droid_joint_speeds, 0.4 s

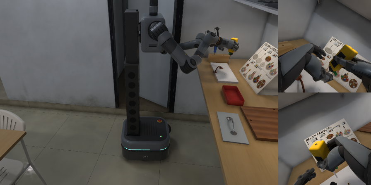R joints 38 25 -47 102 -12 -69 133, 678 4 247, 64 60 -48, 70 -72 2, 36, tips 22 19 124, 26 71 124, 6 71 124, -15 69 121. L joints 14 21 -28 111 -3 -45 105, 644 55 213, 49 -78 -38, -84 -54 1, 69, tips 17 -4 123, 27 -89 125, 6 -89 125, -13 -40 66. Torso joints 678. Base. Camera -16 -1586 702, -2 88 -48, 100 2 -1

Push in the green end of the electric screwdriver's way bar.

[0.00, 0.00, 0.00, 0.00, 0.00, 0.00, 0.00, 0.78, 0.000, 0.000, 0.000, 0.000, 0.000, 0.000, 0.000, 0.000, 0.000, 0.000, 0.000, 0.000, 0.14, -0.25, -0.07, -0.34, -0.20, 0.09, 0.05, 0.29, 0.000, 0.000, 0.000, 0.000, 0.000, 0.000, 0.000, 0.000, 0.000, 0.000, 0.000, 0.000, 0.000, 0.000, 0.000, 0.000]
